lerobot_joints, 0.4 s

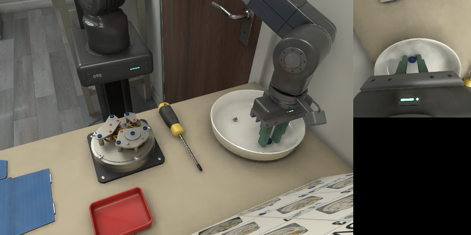R joints -29 59 57 0 64 29, 660 254 18, 0 0 -100, 0 -100 0, 26. Torso joints 460. Camera 975 -101 485, -68 27 -69, 36 93 1
{"j1.pos": -28.7, "j2.pos": 59.0, "j3.pos": 56.7, "j4.pos": 0.0, "j5.pos": 64.1, "j6.pos": 28.6, "grip.pos": 23, "t1.pos": 460.4}

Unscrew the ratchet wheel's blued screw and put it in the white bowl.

{"j1.pos": -28.7, "j2.pos": 56.9, "j3.pos": 55.9, "j4.pos": 0.0, "j5.pos": 67.2, "j6.pos": 29.1, "grip.pos": 13, "t1.pos": 460.4}
